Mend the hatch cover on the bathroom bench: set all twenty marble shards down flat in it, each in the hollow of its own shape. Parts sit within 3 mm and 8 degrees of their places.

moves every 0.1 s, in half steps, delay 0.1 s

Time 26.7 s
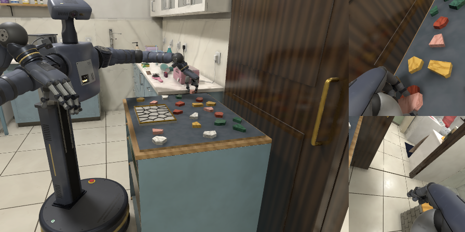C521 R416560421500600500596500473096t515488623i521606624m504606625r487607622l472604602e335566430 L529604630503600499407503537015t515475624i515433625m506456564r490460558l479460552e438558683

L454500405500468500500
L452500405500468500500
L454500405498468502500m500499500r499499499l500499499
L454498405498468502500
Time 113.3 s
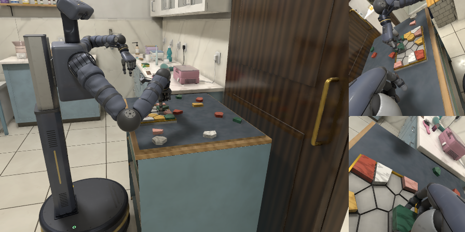C521 R483610566500600502499498600026t515518625i515574626m506545563r490543556l478542551e455593476 L427579640500600500439500579040t515491625i515415626m507456574r490459566l479461560e349537705

R504506498500498498500
R502512498
R500518500500498498500
R498518500
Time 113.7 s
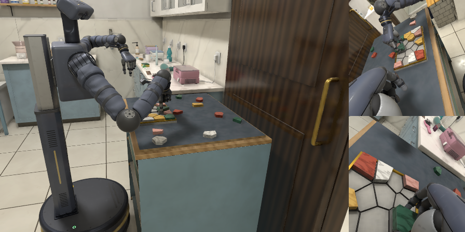C521 R484612566501600502498498600026t515518625i515574626m506545563r490543556l478542551e455593476 L427579640500600500439500579040t515491625i515415626m507456574r490459566l479461560e349537705

R498514500500498500500
R500508500
hold
hold
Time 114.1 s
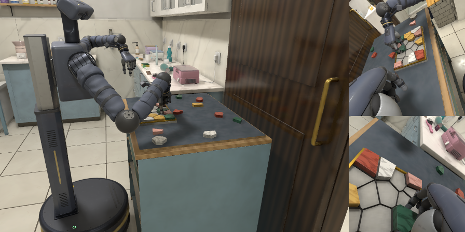C521 R484614566501600502497498600026t515518624i515574626m506545563r490543556l478542551e454594475 L427579640500600500439500579040t515491625i515415626m507456574r490459566l479461560e349537705

hold
Rt500506499i501494499
R500498498t500499500i500499500
Rt500498500i500502500
R500494500t500497500i500502500
R502472500t500496500i500503500
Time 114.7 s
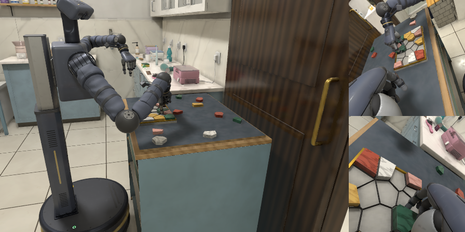C521 R484614566501600502497498600028t514517624i515576626m506545563r490543556l478542551e454594475 L427579640500600500439500579040t515491625i515415626m507456574r490459566l479461560e349537705

R508452500500502498500t500493500i500508500m500499503r500499502l500500502
R530452500500504496500m500499506r501497503l500498504
R552464499500506494500m500500507r500499505l500499503
R574480498500506494500m500500506r500499503l501498505
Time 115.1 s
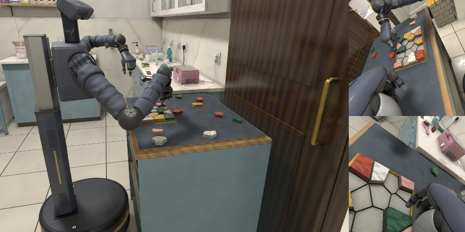C521 R487606566502600502499498600037t514511625i515583626m506544565r490542558l478541553e457592477 L427579640500600500439500579040t515491625i515415626m507456574r490459566l479461560e349537705

R592494498498506494500m500500506r500501505l501499504
R602500498498506494500r500499505l501499504
R608500498500506492500
R610500499500506492500r500499503
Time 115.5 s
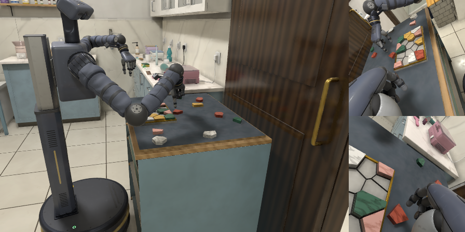C521 R505604565506600501503498600040t514509624i515585626m506543573r490541563l478539558e463589483 L427579640500600500439500579040t515491625i515415626m507456574r490459566l479461560e349537705

R610498497500508492500
R610498497498508492500
R610502499499506490500
R610508499499506490500
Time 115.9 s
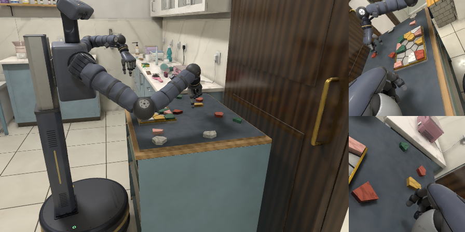C521 R532604565512599501508498600040t514509624i515585626m506543574r490540566l479539559e472585496 L427579640500600500439500579040t515491625i515415626m507456574r490459566l479461560e349537705

R608516498500506492500
R600522498500508492500
R586524499499508490500
R564528498499506490500
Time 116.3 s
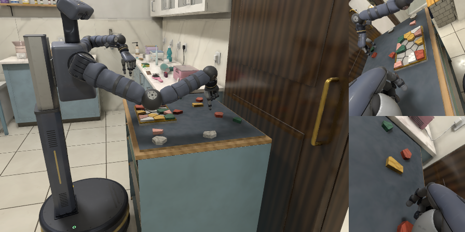C521 R552607564516599500512498599040t514509624i515585626m506543574r490540566l479539559e477580506 L427579640500600500439500579040t515491625i515415626m507456574r490459566l479461560e349537705

R544528499498506492500
R524520499
hold
hold
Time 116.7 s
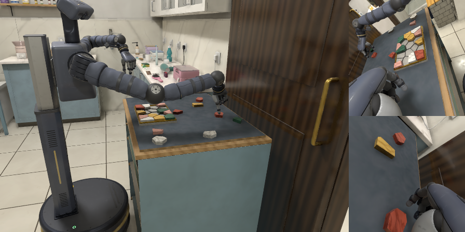C521 R562612564520598498516498599040t514509624i515585626m506543574r490540566l479539559e479576513 L427579640500600500439500579040t515491625i515415626m507456574r490459566l479461560e349537705

hold
R500516498t500503500i500497500
R500530498500498498500t500504500i500496500
R500528500
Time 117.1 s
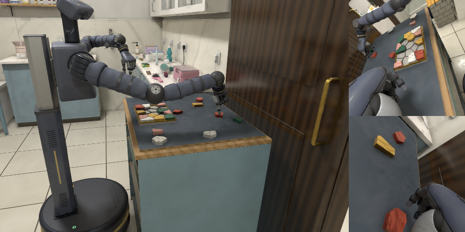C521 R562613563521598498516498599039t514509624i515584626m506543574r490540566l479539559e479577513 L427579640500600500439500579040t515491625i515415626m507456574r490459566l479461560e349537705

R500514502500500500500t500504500i500496500
Ri500495500
R500502500t500503500i500495500
Rt500504500i500494500
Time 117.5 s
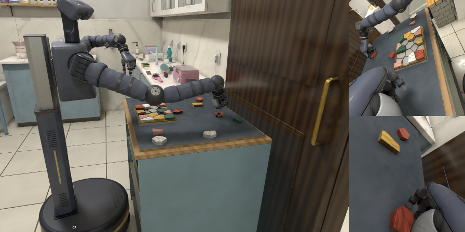C521 R562617564521598498515498599032t514514624i515579626m506543574r490540566l479539559e478578513 L427579640500600500439500579040t515491625i515415626m507456574r490459566l479461560e349537705

Ri500494500
Rt501501500i501497500
Rt501505499i501494499m500500499r500500499
Rt501510499i501490498m500500497r500500497l500500498
R498494500t501512498i501488497l501500497
